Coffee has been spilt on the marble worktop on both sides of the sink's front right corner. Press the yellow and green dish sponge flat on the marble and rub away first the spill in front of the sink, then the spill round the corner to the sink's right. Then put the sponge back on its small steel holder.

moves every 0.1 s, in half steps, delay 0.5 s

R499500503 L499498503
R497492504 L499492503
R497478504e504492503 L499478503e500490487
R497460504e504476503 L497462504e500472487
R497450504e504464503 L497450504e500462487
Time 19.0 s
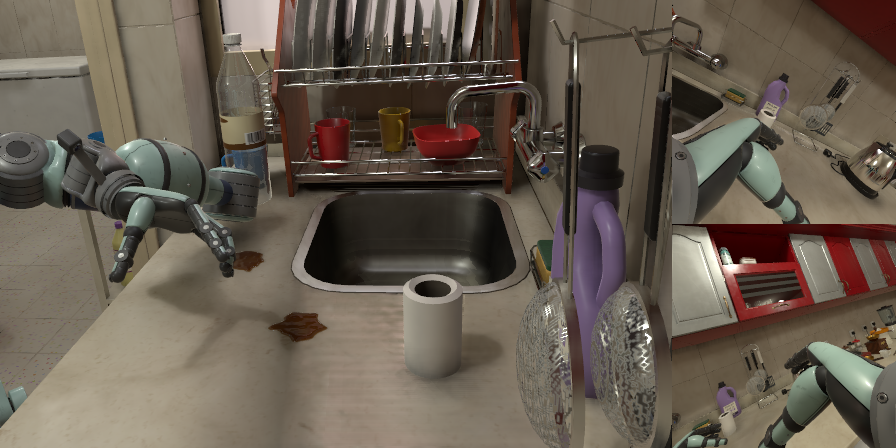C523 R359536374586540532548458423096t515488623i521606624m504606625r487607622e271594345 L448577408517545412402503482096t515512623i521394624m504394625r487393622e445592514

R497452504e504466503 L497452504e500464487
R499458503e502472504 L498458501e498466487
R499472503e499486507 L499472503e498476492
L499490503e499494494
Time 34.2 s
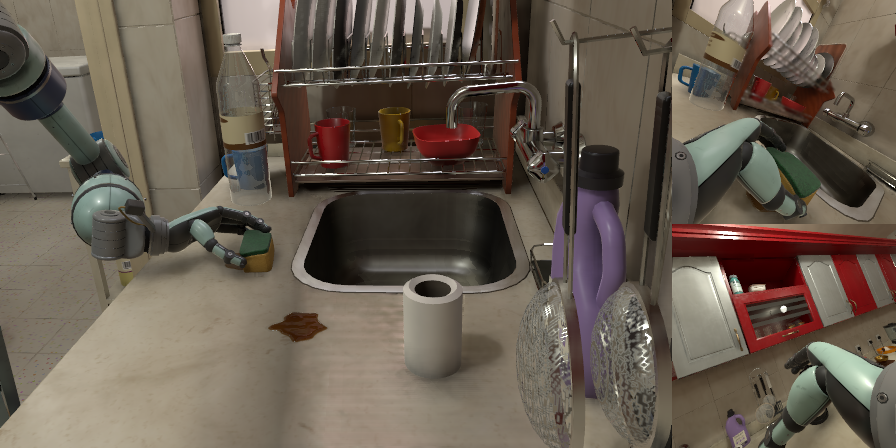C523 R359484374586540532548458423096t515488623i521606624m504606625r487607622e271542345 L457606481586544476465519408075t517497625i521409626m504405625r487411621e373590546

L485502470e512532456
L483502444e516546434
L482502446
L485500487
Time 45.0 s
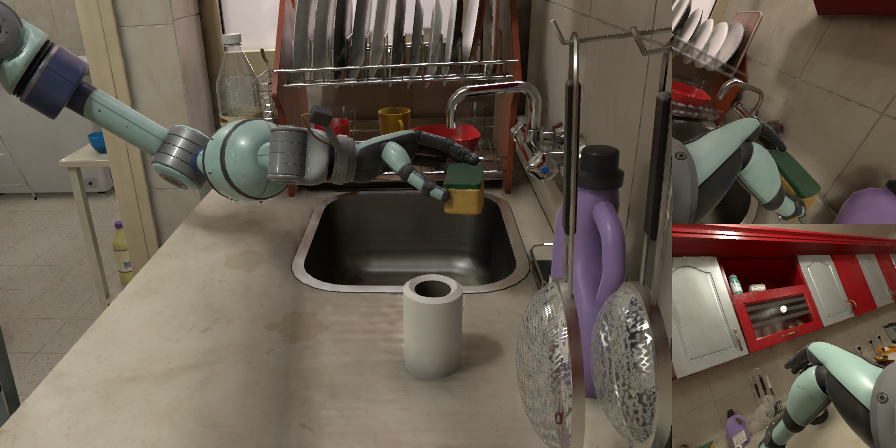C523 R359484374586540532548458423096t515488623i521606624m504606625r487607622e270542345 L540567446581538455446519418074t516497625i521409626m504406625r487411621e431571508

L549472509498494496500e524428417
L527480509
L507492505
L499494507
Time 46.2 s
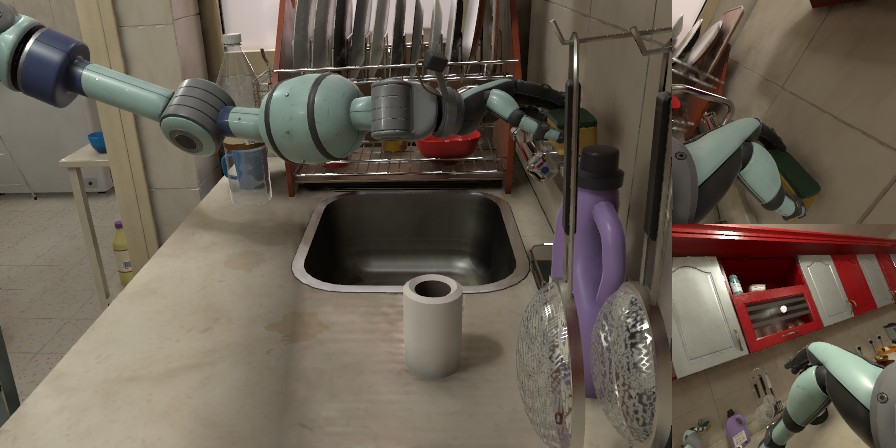C523 R359484374586540532548458423096t515488623i521606624m504606625r487607622e271542345 L569553448586533462454519413074t516497625i521409626m504406625r487411621e443550486

hold
hold
hold
R497502504 L492502506
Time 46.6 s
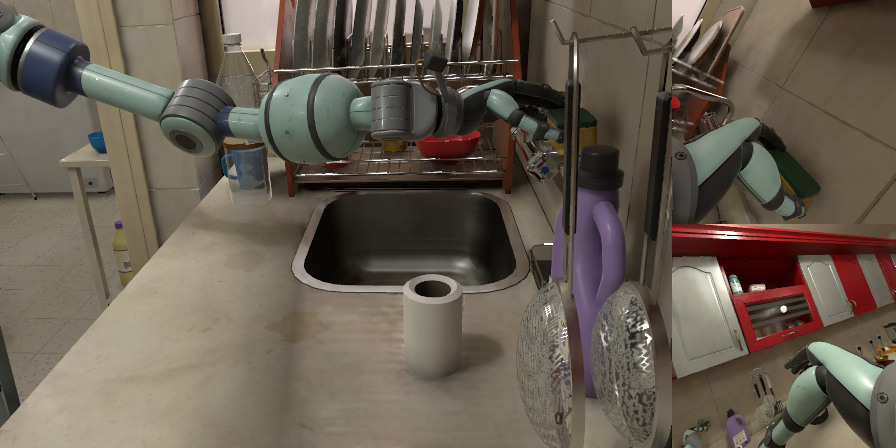C523 R359484374586540532548458423096t515488623i521606624m504606625r487607622e271542345 L569553448586533462454519413074t516497625i521409626m504406625r487411621e443550486

R497514504e504530503 L492514506e502494468
R497528504e504544503 L489528505e502512468
R497542504e503558505 L489542505e502524468
R499546503e501560506 L491546504e501522466
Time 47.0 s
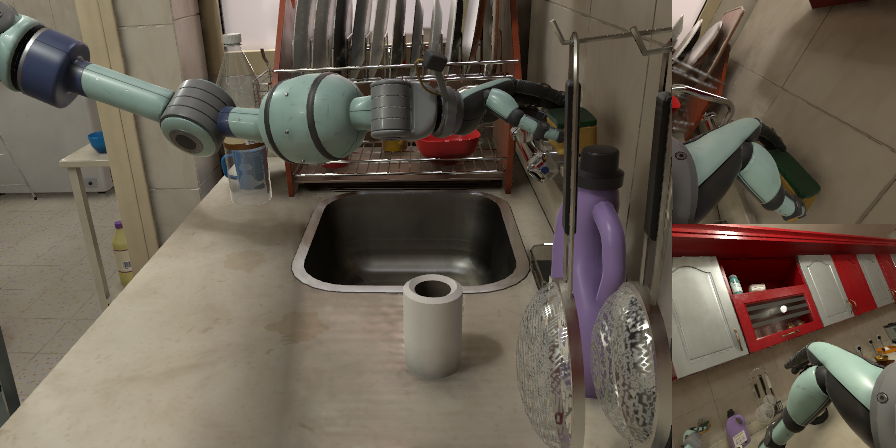C523 R359484374586540532548458423096t515488623i521606624m504606625r487607622e271542345 L569553448586533462454519413074t516497625i521409626m504406625r487411621e443550486

R499544503e500558504 L492544506e502520468
R497538504e502554504 L490540507e503520470
R496534504e504550503 L490532507e504518471
R497532504e505548502 L490532507e504518471
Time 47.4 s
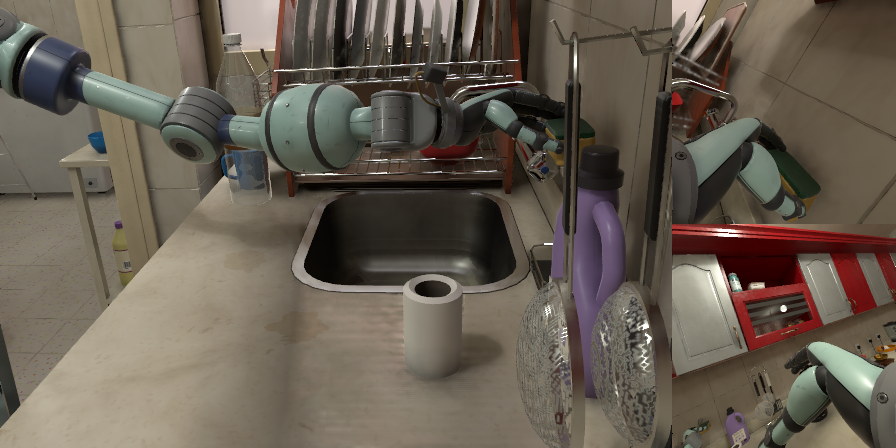C523 R359490374586540532548458423096t515488623i521606624m504606625r487607622e270548345 L569558448587533462455519413074t516497625i521409626m504406625r487411621e442556486

R497534504e505550502 L492534506e503518470
R497534504e505550502 L492534506e503520470
R497536504e505550502 L491534504e503522470
R497538504e505552502 L489536505e502524472
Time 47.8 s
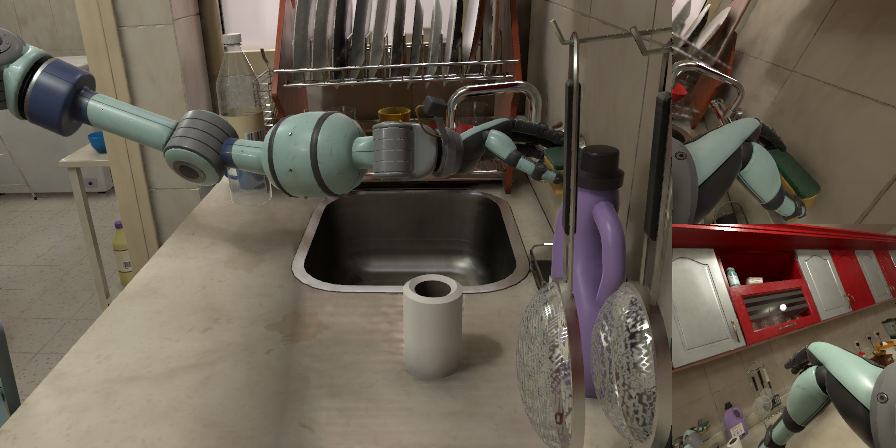C523 R359499374586540532548458423096t515488623i521606624m504606625r487607622e269557346 L569568448586533462454519413074t516497625i521409626m504406625r487411621e442564486

R497538504e504554503 L489540505e502524472
R497538504e504552503 L492538506e501522470
R499538503e504552503 L492538506e501522470
R499534503e507548501 L491532504e502522472
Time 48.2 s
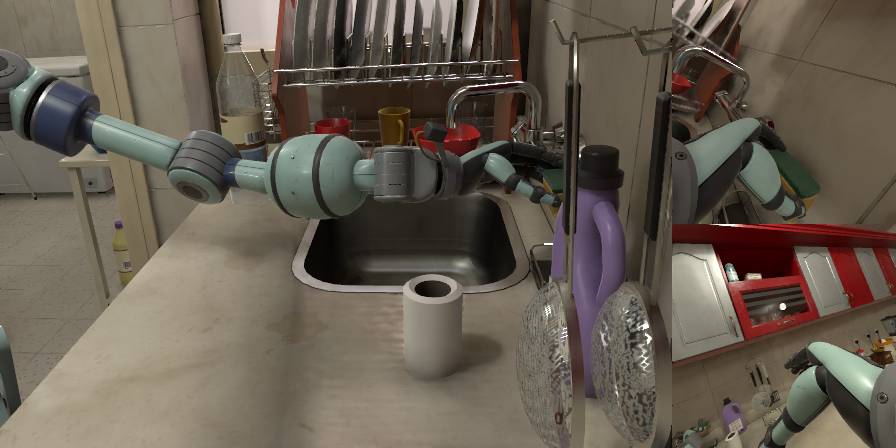C523 R359507374586540532548458423096t515488623i521606624m504606625r487607622e270565345 L569576448587533462455519413074t516497625i521409626m504406625r487411621e442572485

R497520504e511536499 L489520505e503516474
Re509524500 Le504502476
R497498504 L493498508
hold
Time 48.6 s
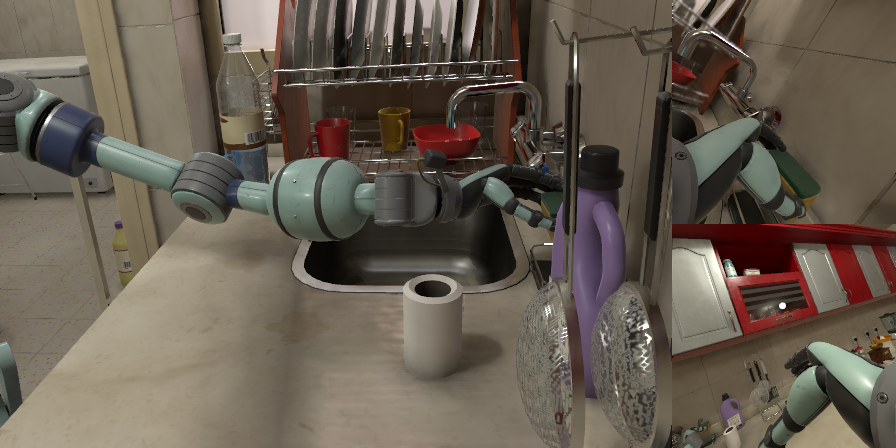C523 R359516374586540532548458423096t515488623i521606624m504606625r487607622e270574345 L569585448586533462455519413074t516497625i521409626m504406625r487411621e442581485

hold
hold
L491510504499498503500
L491520504501498506500
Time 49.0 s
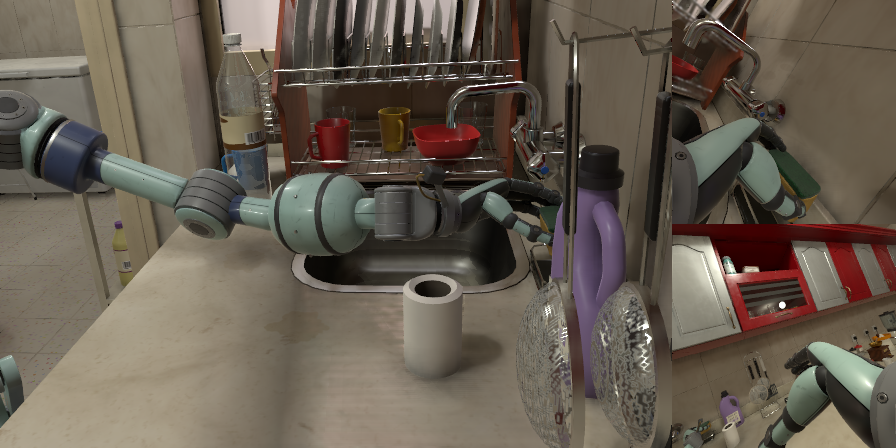C523 R359519374586540532548458423096t515488623i521606624m504606625r487607622e271577345 L569587448587533462454519413074t516497625i521409626m504406625r487411621e443585486

L491532504501500511500
L491542504502500513500
L489542505
L489536505
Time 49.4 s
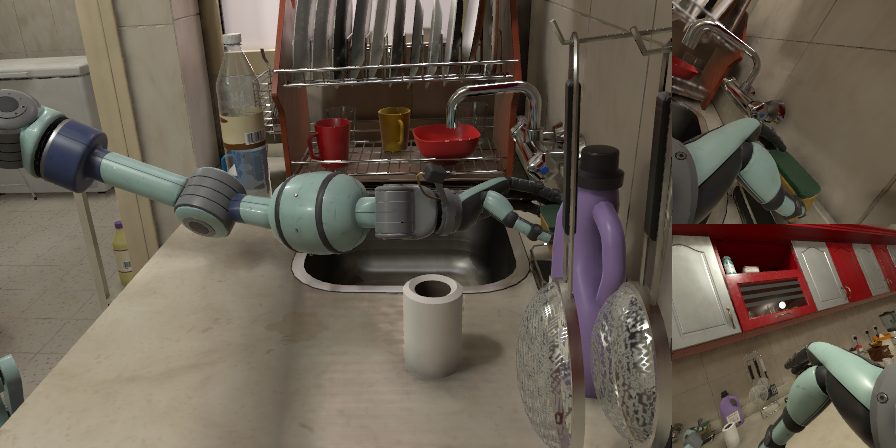C523 R359519374586540532548458423096t515488623i521606624m504606625r487607622e271577345 L569588448586533462455519413074t516497625i521409626m504406625r487411621e443585485

L488526508
L487518506
L487510506
hold
